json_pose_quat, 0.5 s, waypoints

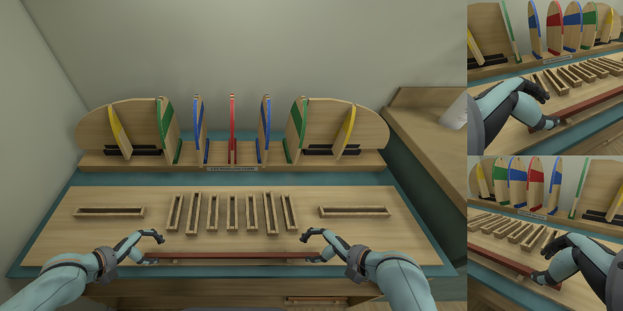R 315 -195 74, -1 64 -77, 100 1 0, 36, tips 12 15 104, 18 64 105, 4 63 105. L 311 205 72, 0 -64 -76, -100 0 1, 36, tips 13 -15 104, 18 -64 105, 4 -64 105. Base. Head 0 42. Camera 118 1 651, 68 0 -73, 0 -100 0
{"right": {"position": [0.315, -0.195, 0.074], "rotation": [0.242, -0.663, -0.667, -0.238], "gripper": 0.036, "thumb": [0.012, 0.015, 0.104], "index": [0.018, 0.064, 0.105], "middle": [0.004, 0.063, 0.105]}, "left": {"position": [0.311, 0.205, 0.072], "rotation": [0.245, 0.666, -0.662, 0.240], "gripper": 0.036, "thumb": [0.013, -0.015, 0.104], "index": [0.018, -0.064, 0.105], "middle": [0.004, -0.064, 0.105]}, "base": [0.000, 0.000, 0.000], "head": [0.002, 0.735]}

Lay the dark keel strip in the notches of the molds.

{"right": {"position": [0.314, -0.185, 0.040], "rotation": [0.242, -0.661, -0.668, -0.244], "gripper": 0.021, "thumb": [0.013, 0.023, 0.104], "index": [0.018, 0.055, 0.105], "middle": [0.004, 0.055, 0.105]}, "left": {"position": [0.313, 0.193, 0.040], "rotation": [0.242, 0.665, -0.663, 0.243], "gripper": 0.022, "thumb": [0.013, -0.021, 0.104], "index": [0.018, -0.054, 0.105], "middle": [0.004, -0.055, 0.105]}}
